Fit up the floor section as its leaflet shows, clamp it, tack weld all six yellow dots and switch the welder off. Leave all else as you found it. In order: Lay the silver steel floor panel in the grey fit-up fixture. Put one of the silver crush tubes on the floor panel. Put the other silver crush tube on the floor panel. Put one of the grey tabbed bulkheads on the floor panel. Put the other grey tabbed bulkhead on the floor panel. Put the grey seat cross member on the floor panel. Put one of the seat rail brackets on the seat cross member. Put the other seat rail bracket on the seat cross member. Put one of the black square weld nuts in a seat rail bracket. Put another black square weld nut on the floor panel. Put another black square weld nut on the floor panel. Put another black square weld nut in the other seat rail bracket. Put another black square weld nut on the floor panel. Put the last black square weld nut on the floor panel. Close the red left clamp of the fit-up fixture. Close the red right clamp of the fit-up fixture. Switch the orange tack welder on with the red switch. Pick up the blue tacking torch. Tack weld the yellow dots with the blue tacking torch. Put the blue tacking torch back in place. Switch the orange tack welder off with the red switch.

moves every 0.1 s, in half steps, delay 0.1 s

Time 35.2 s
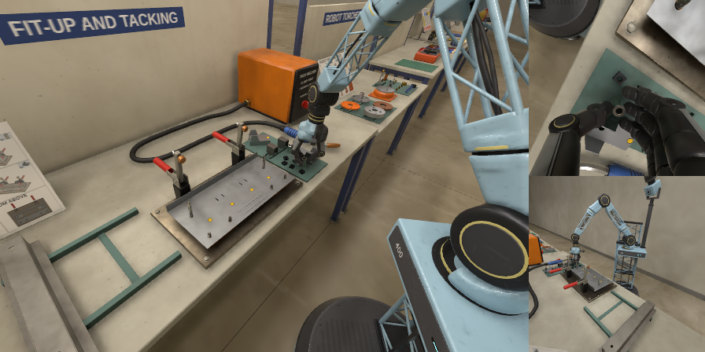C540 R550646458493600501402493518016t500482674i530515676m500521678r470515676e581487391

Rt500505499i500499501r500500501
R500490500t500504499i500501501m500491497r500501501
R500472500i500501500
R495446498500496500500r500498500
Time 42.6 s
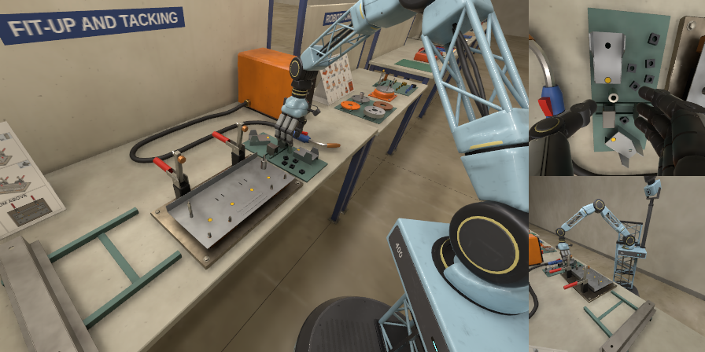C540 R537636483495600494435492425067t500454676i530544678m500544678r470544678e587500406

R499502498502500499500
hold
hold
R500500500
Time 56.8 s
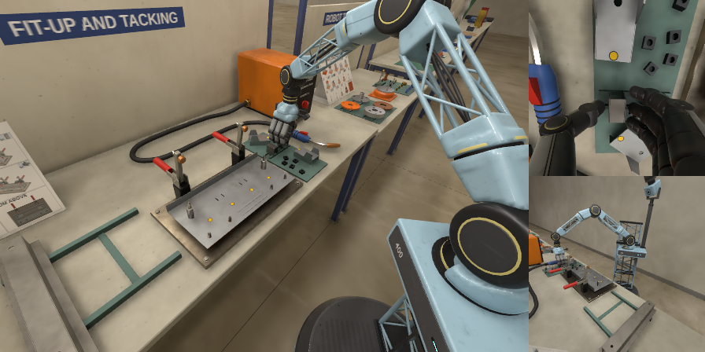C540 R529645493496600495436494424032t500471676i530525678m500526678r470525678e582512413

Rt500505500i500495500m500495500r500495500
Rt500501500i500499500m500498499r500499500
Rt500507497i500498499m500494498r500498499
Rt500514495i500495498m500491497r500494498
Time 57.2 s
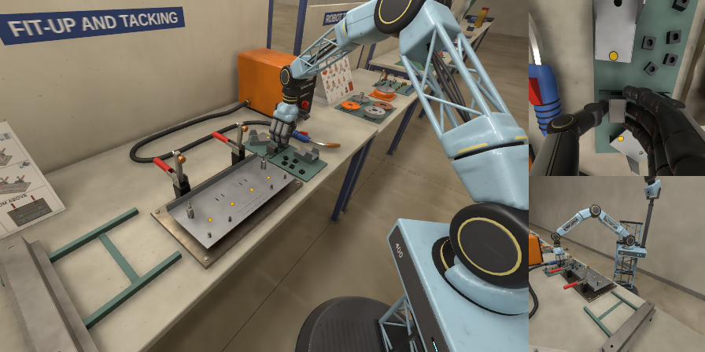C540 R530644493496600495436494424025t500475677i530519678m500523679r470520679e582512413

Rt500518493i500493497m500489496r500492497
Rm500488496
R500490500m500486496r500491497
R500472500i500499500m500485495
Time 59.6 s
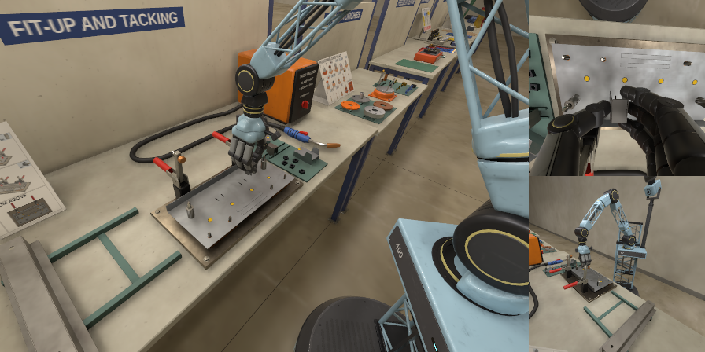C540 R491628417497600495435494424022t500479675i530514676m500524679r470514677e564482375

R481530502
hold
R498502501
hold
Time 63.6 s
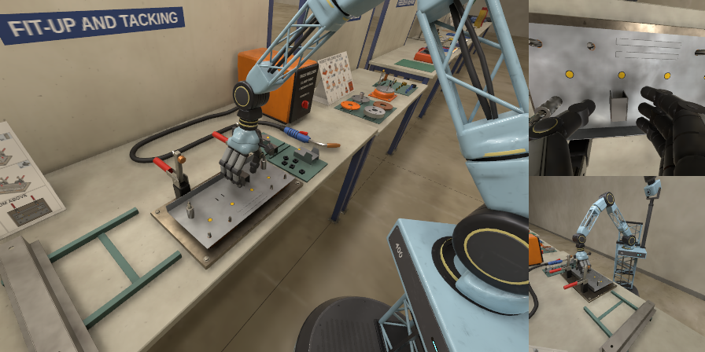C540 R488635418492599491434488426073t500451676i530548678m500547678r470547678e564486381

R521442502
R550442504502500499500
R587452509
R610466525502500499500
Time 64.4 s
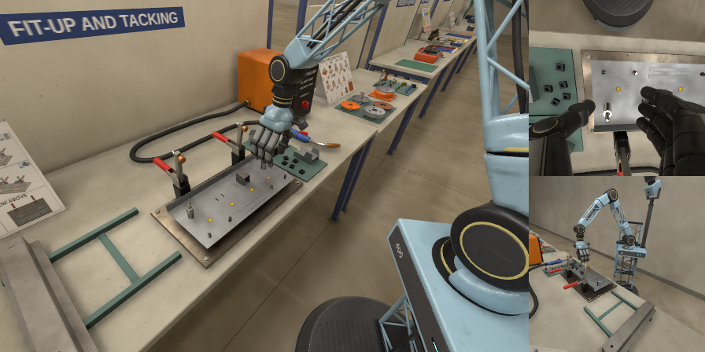C540 R517621434493599493435490425073t500451676i530548678m500547678r470547678e583476377

R545510625503500497500
R524524623503500497500
R497542620503500497500
R475554612503500497500
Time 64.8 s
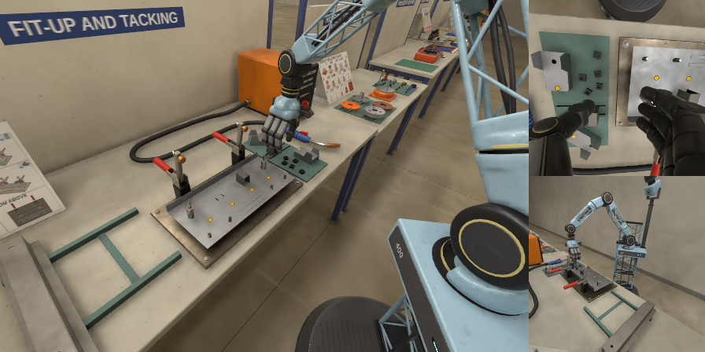C540 R522625459495600494434492425073t500451676i530548678m500547678r470547678e583486391

R467556598
R470546579504500498500
R477534556
R486518533
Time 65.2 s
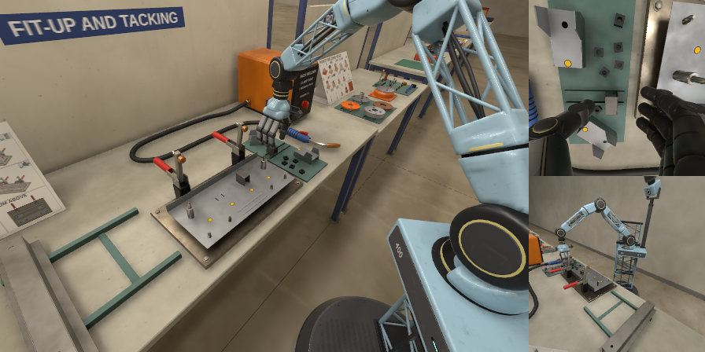C540 R517634476496600494434493425073t500451676i530548678m500547678r470547678e577500403

R495506513
hold
hold
hold
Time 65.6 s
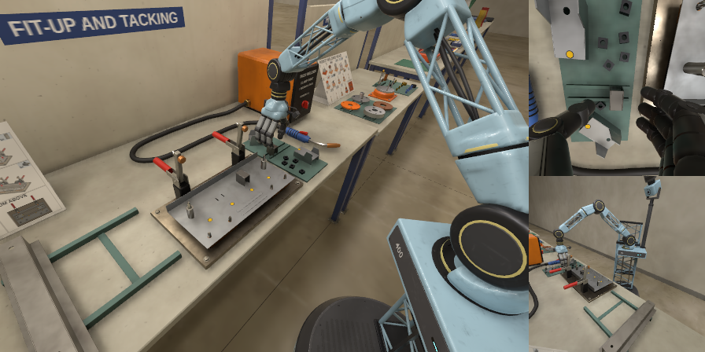C540 R516635477496600495434494425073t500451676i530548678m500547678r470547678e576502404

R499500498
hold
hold
hold
R499516498t500502500i500498500m500498500r500498500
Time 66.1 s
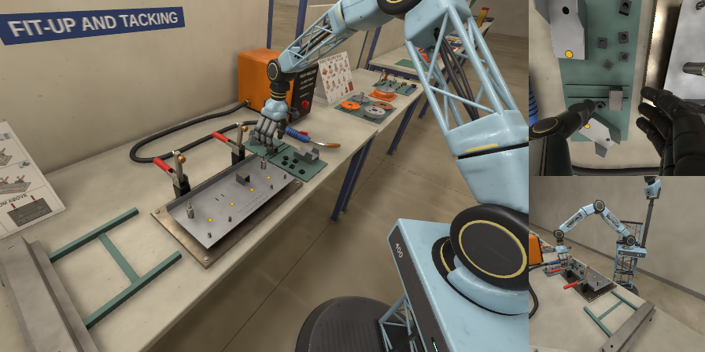C540 R516635477496600495434494425073t500451676i530548678m500547678r470547678e576502404

R499532498500498500500t500505500i500495500m500495500r500495500
R499542498t500509500i500492500m500492500r500492500
R500538500t500511500i500490500m500489500r500490500
R499528498t500512500i500489500m500489500r500489500
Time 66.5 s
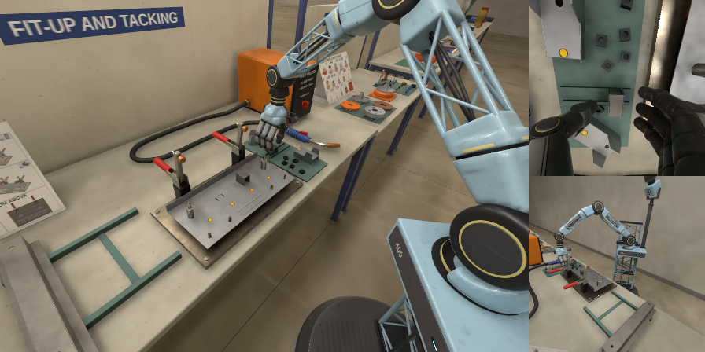C540 R516642477496600495435494424059t500458676i530540678m500540678r470540678e575505406

R499518498t500512500i500488500m500488500r500488500
R500508500t500512500i500488500m500488500r500488500
Rt500512500i500488500m500488500r500489500
Rt500512500i500488500m500489500r500489500
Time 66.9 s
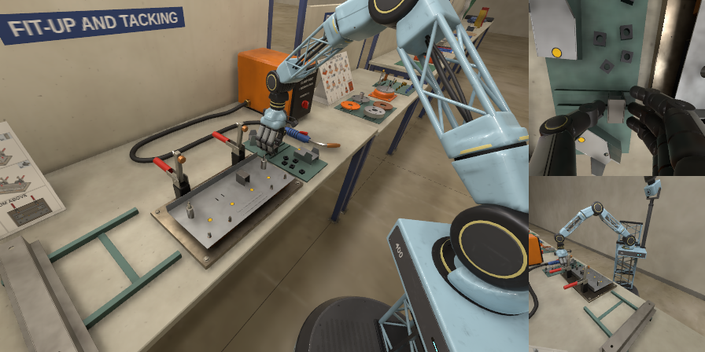C540 R516645477496600495435494424030t500472676i530526678m500525678r470526678e575506407

Rt500510500i500493500m500494500r500490500
Rt500499500i500495500m500499499r500495500
Rt500502499i500499500m500496499r500501500
Rt500508497i500497499m500493498r500499499
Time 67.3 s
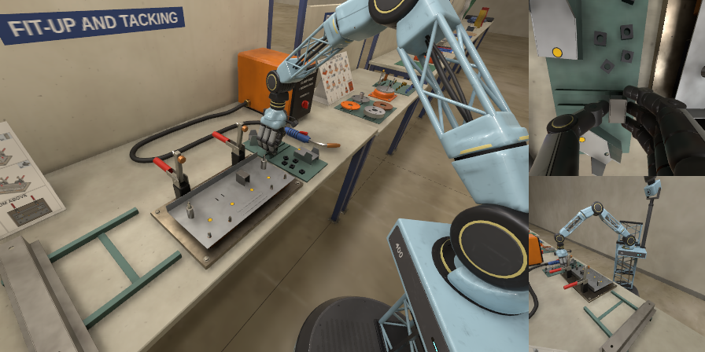C540 R516645477496600495435494424025t500475677i530519678m500523679r470519678e575506407

Rt500516495i500495498m500490497r500495498
Rt500519493i500493497m500488496r500492497
hold
Rm500486496
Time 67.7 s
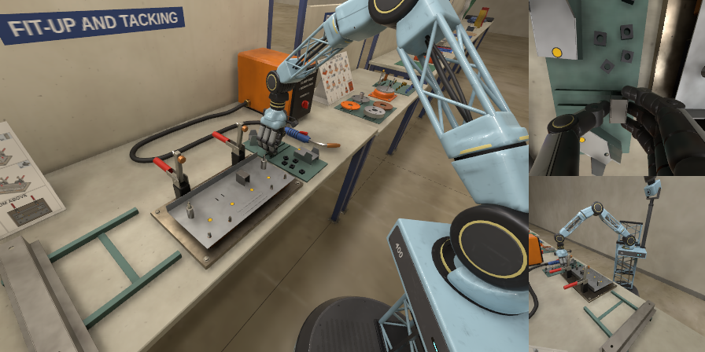C540 R516645477496600495435494424022t500479676i530515676m500524679r470517677e575506407

R499490498i500498500m500484495
R499474498m500483494r500497499
R501454488
R502438471
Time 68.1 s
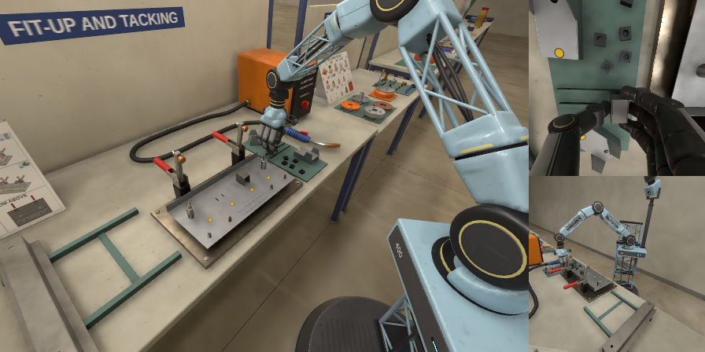C540 R516640476496600495435494424022t500479675i530515677m500525679r470515676e575503405

R505432443
R507432418
R511436403
R510436399
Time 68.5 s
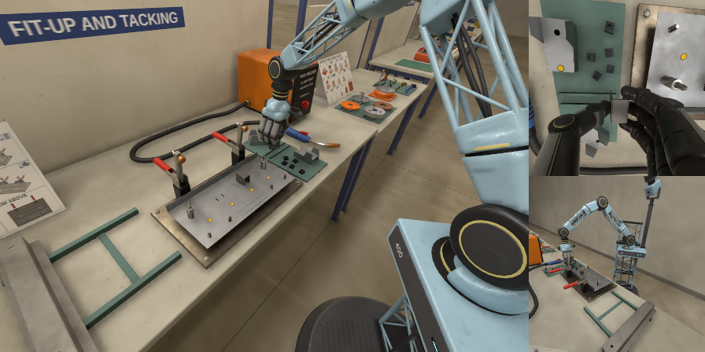C540 R517627462496600496435494424022t500479675i530515677m500525679r470515676e579489393

R504440397
R492448394i500498499m500482494r500499500
R475464391
R460480391
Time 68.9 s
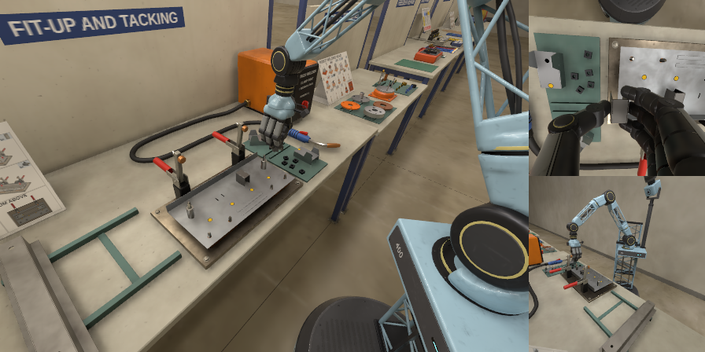C540 R516617441496600496435494424022t500479675i530514677m500525679r470515677e582477377

R448492394
R443496396
R440498395
R440500395
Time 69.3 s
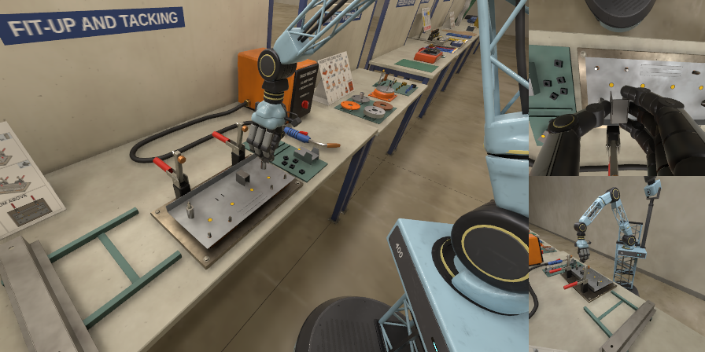C540 R505616419496600496435494424022t500479675i530514677m500525679r470515677e577472367

R434508402
R425520415
R416536435500502500500
R410552455
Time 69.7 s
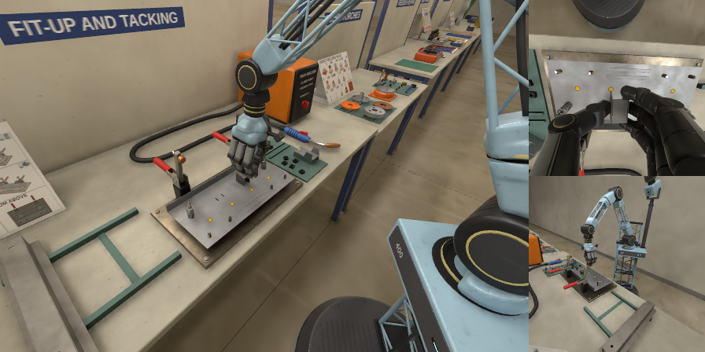C540 R491620402496600496435494425022t500479675i530514677m500525679r470515677e568473363

R409560473
R415560481
R430548485
R449534490
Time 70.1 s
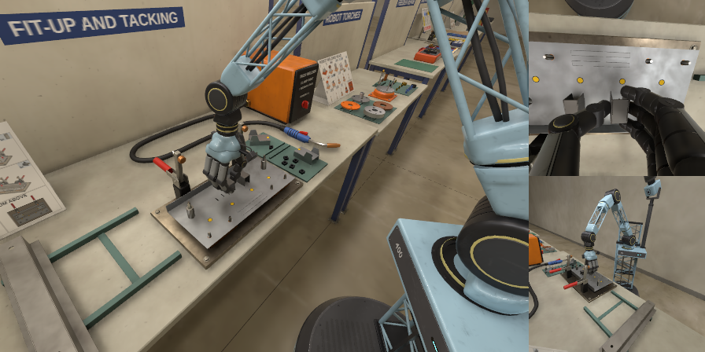C540 R474631397497600495434494425022t500479675i530514677m500525679r470515677e553483368

R470520496
Ri500499500m500481494
hold
hold
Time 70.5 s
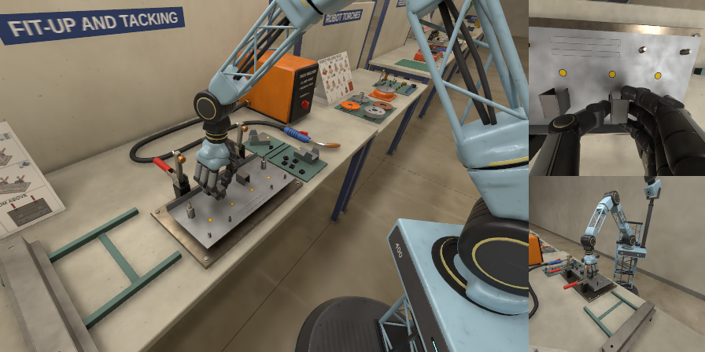C540 R470634396496600496434494425022t500480675i530515677m500525679r470515677e550485369

hold
hold
R503500503495498504500
R504502505492498506500
R506504508490498507500
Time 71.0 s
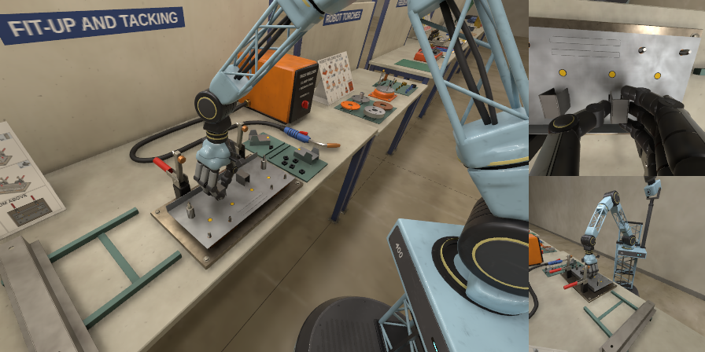C540 R470634396494600494435492424022t500480675i530515677m500525679r470515677e552486371

R502504505490498507500
R503506503
R503506501t500514495m500480493
R500508500
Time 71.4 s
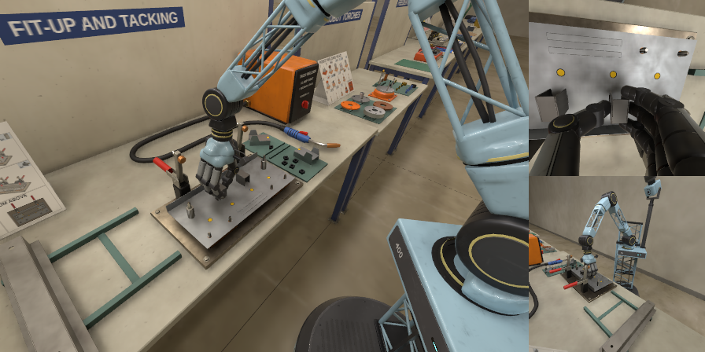C540 R471635397491599489436486424022t500480675i530515677m500525679r470515677e554487375

R500510500
R501510502
R500510500
hold
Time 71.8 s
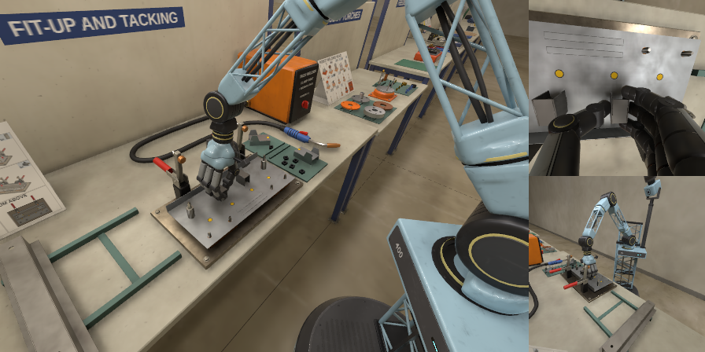C540 R471637397491599489436486424022t500480675i530515677m500525679r470515677e553488376

hold
hold
Rt500507498i500499500m500490497r500499500
Rt500501500i500500501m500499500r500499500
Rt500499500i500501500m500501500r500501500
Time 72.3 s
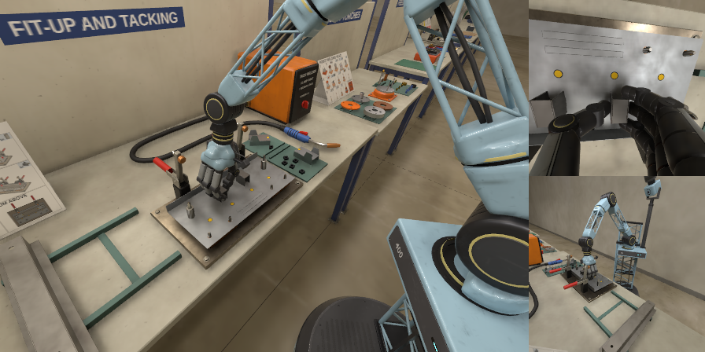C540 R471638397491599489436486424023t500479676i530515677m500526679r470515677e553488376

hold
Rt500499500i500501500m500500499r500502500
Rt500499500i500502500m500501500r500502500
Rt500495500i500507500m500504500r500506500
Rt500491500i500515500m500507499r500513501
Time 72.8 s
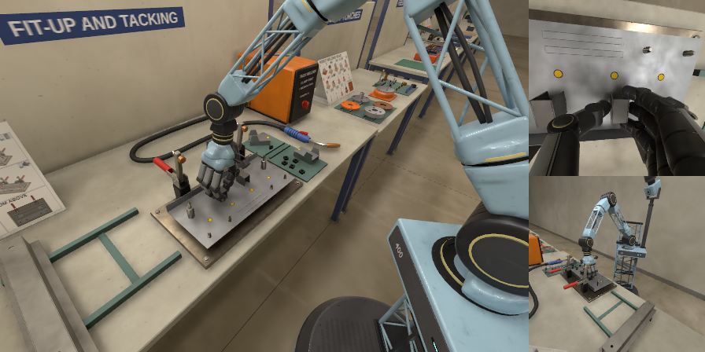C540 R471638397491599489436486424028t500477676i530516677m500528679r470517677e553488376

Rt500489500i500518500m500510498r500519501
Rt500488500i500522500m500511498r500522501
Rt500488500i500523500m500511498r500523500
Rt500487500i500519500m500510499r500517500
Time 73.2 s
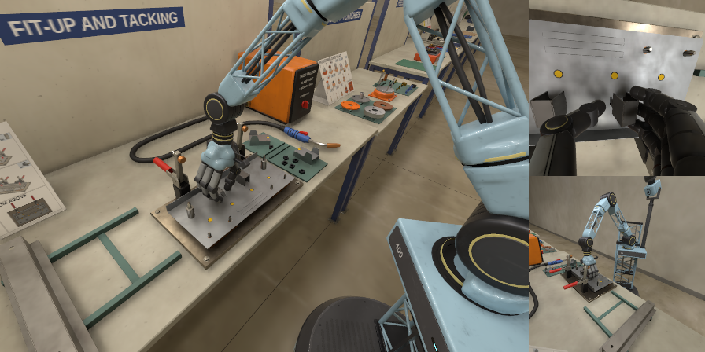C540 R471638397491599489436486424052t500465676i530537677m500541678r470538678e553488376

Rt500487500i500508500m500508500r500507500
Rt500488500i500504501m500507501r500504500
Rt500488500i500504501m500508501r500505500
Rt500488500i500507501m500509501r500508501
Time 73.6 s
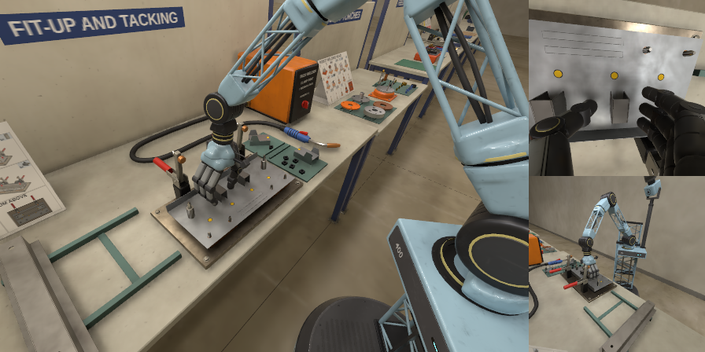C540 R471638397491599489436486424077t500451676i530551678m500551678r470550678e553488376

Rt500489500i500508500m500509500r500509500
Rm500505500r500506500
Rm500502500
hold
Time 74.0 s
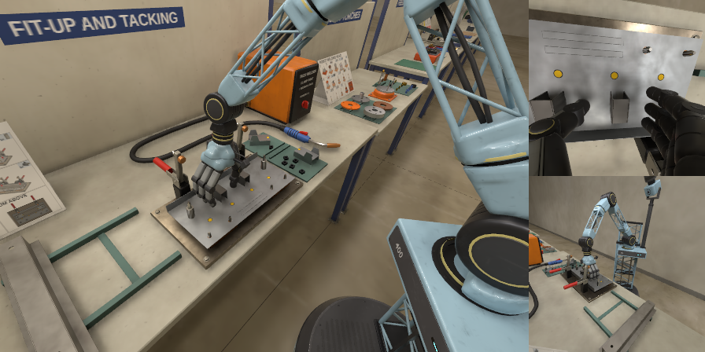C540 R471638397491599489436486424097t500439676i530559678m500560678r470559678e553488376

Rm500499500
R500496500
R500486500
R500472500
R498456495
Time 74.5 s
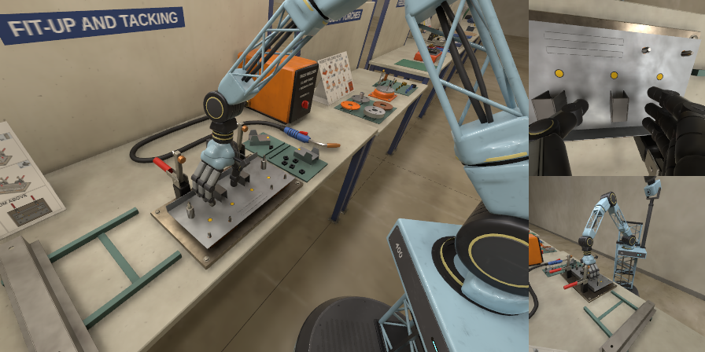C540 R471635397491599489436486424097t500439676i530559678m500560678r470559678e554487375

R493442485
R479440463
R461448432501498497500
R442458405500498496500
